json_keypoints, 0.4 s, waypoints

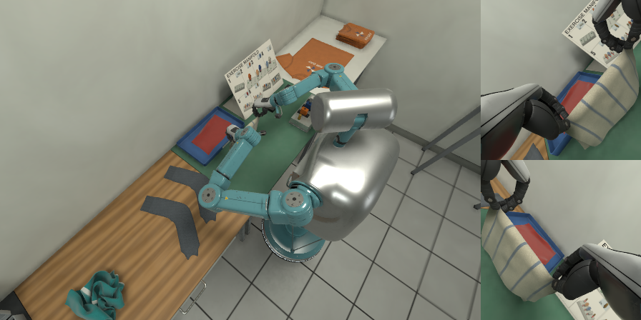R 494 -150 170, 13 1 -99, 97 21 13, 0, tips 16 41 122, 21 55 125, 4 52 124. L 495 56 171, 14 -1 -99, -97 20 -14, 0, tips 16 -41 122, 21 -55 124, 4 -54 124. Base. Camera 78 505 1064, 31 -37 -87, -78 -62 -1
{"right": {"points": [478.2, -151.2, 289.3, 484.2, -151.8, 169.0, 503.5, -147.7, 171.6], "thumb": [15.6, 40.8, 122.1], "index": [21.1, 54.6, 124.8], "middle": [3.9, 52.1, 123.8]}, "left": {"points": [477.7, 56.6, 289.3, 485.4, 57.5, 169.1, 504.7, 53.5, 172.0], "thumb": [16.4, -40.7, 122.1], "index": [21.0, -55.5, 124.2], "middle": [4.3, -54.1, 124.1]}, "base": [0.0, 0.0, 0.000]}

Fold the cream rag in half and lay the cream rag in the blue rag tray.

{"right": {"points": [538.4, -98.2, 267.1, 552.8, -94.6, 147.6, 571.9, -90.2, 151.7], "thumb": [16.1, 43.7, 121.3], "index": [20.2, 50.3, 123.6], "middle": [4.0, 51.2, 123.3]}, "left": {"points": [535.1, 119.1, 266.7, 551.3, 116.5, 147.4, 570.5, 112.8, 151.8], "thumb": [16.3, -44.4, 120.9], "index": [20.8, -52.6, 123.1], "middle": [4.4, -52.4, 123.3]}}
